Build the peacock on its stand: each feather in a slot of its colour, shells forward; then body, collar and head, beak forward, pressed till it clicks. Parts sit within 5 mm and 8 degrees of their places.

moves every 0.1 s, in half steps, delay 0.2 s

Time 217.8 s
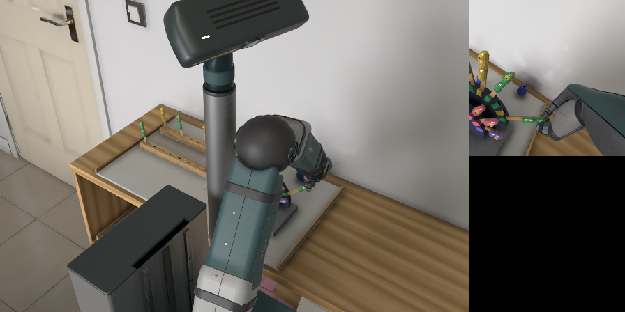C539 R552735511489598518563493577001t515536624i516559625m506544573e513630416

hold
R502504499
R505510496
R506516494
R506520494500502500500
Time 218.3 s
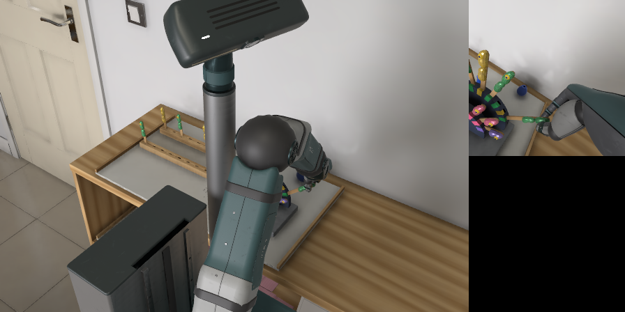C539 R552736511489598517563493577001t515536624i516559625m506544573e513630417

R505522496
R503522497
R498520501
R493516504500498500500
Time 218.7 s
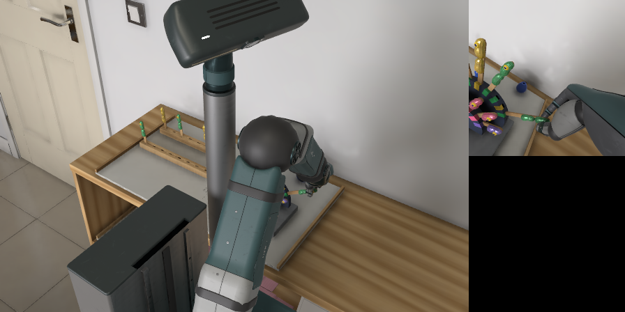C539 R554740511489598518564493577000t515536624i516559625m506544573e514631418

R492512507
R493510504500498500500
Rt500501500i500499500
Rt500499500i500501500
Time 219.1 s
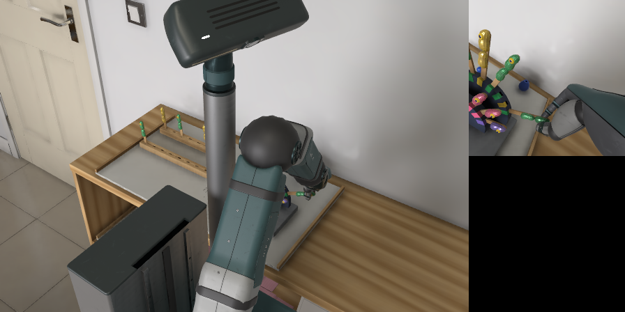C539 R552743511489598517563493577000t515536624i516558625m506544573e515633420

Rt500496500i499503500
Rt500494500i499506500
Rt500494500i499506500m500500501
hold
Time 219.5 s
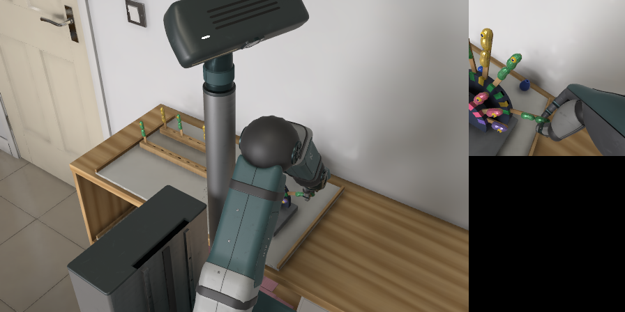C539 R552743511489598517563493577003t515534624i516560625m506544573e515633421

hold
Ri500501500
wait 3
R506490494500502500500
R519478486500504500500
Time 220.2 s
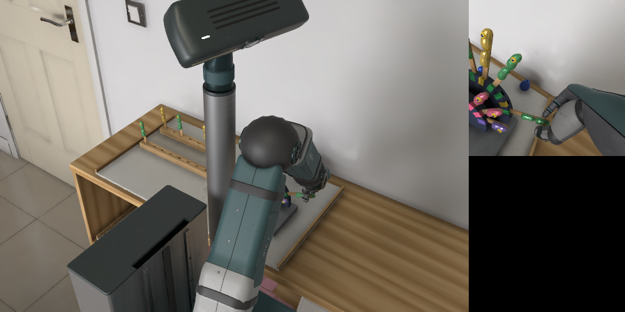C539 R552743511489598517563493577010t515529624i515565625m506544574e515633421

R540470473499506496500
R560472465498506494500t501499500i500501500
R579480459495504491500
R593490454494504487500i500502500
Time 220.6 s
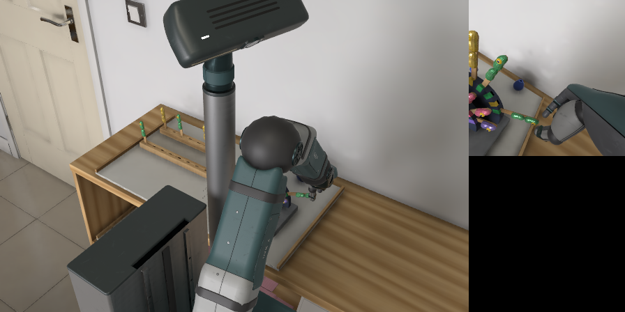C539 R558739508491598517565493576010t515529624i515565625m506544574e515631418

R600494450493502485500t500499500
R603494449493502483500t500499500
R604494451491502486500
R602496451491502486500t500499500i500501500
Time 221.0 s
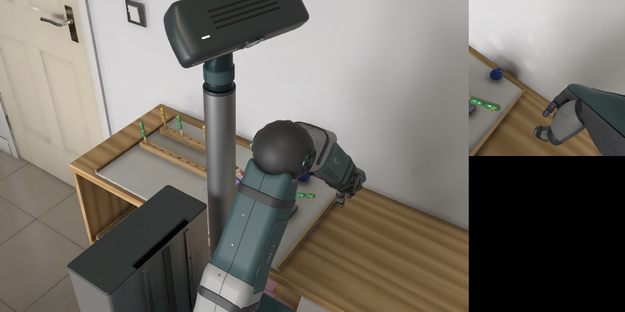C539 R576737498500599513566490574012t515528624i515566625m506544574e520631413

R602498450490502487500
R602496450490502487500t500499500i500501500
R602494451490500487500t500499500
R602496451489500485500t500499500i500501500
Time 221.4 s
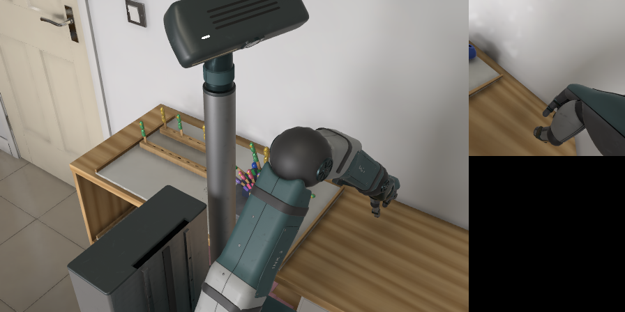C539 R597736489510599506566489574013t515527624i516567625m506544574e526632411

R603496449490500487500t500499500
R602496450490500487500t500499500i500502500
R602496450488500487500t500499500
R598496453488498487500
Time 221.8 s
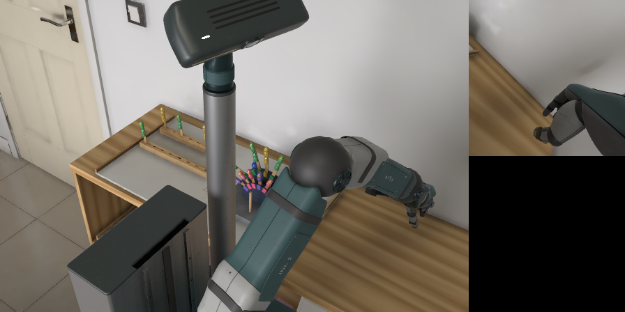C539 R618735479519598499565488575015t515526624i516568625m506544574e534636410

R584498459490498488500
R563498468493498492500
R536496480496500495500
hold
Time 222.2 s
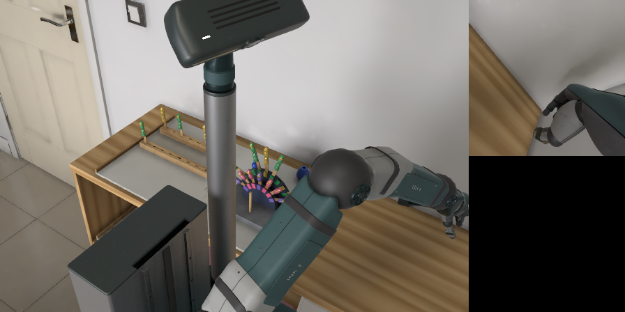C539 R637734470527596491564489576016t515525624i516569625m506544574e543641408

hold
R499500498
hold
hold
hold
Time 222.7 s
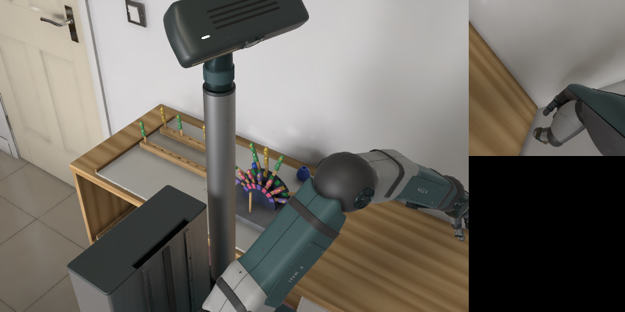C539 R640734468528595490563489577016t515525624i516569625m506544574e544642408

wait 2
B499500500
B496500500
B490500500
B484500500
B478500501
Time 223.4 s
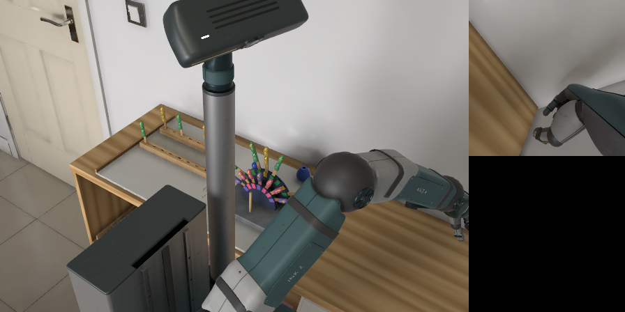C539 R639734468528596490563489577016t515525624i516569625m506544574e544642408

B473500501
B467500501
B462500501
B458500501
